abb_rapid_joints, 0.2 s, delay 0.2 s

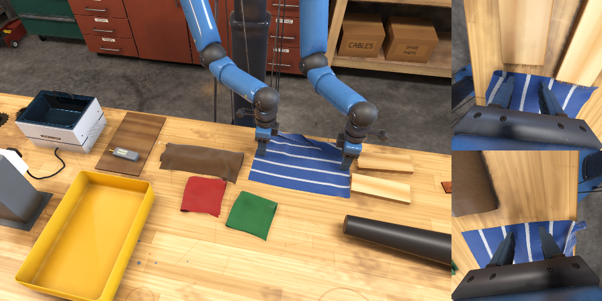R joints -42 22 80 0 -101 -42, 443 113 905, 1 0 -100, -100 10 -1, 50. L joints 25 12 93 0 -105 -120, 468 394 899, 0 0 -100, 100 -9 0, 50. Torso joints 760. Camera 1181 131 1799, -61 -13 -78, -16 99 -4
T_ROB_R: MoveAbsJ [-42.3,21.9,79.7,-0.3,-101.3,-42.2], vmax, fine, tool0;
T_ROB_R: g_MoveTo 49.8;
T_ROB_L: MoveAbsJ [24.7,11.8,93.2,-0.2,-105.0,-119.7], vmax, fine, tool0;
T_ROB_L: g_MoveTo 49.9;
Set_torso [759.6];

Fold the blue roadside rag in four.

T_ROB_R: MoveAbsJ [-42.5,21.9,77.3,-0.5,-98.9,-42.2], vmax, fine, tool0;
T_ROB_L: MoveAbsJ [24.7,11.7,91.8,-0.1,-103.6,-119.8], vmax, fine, tool0;
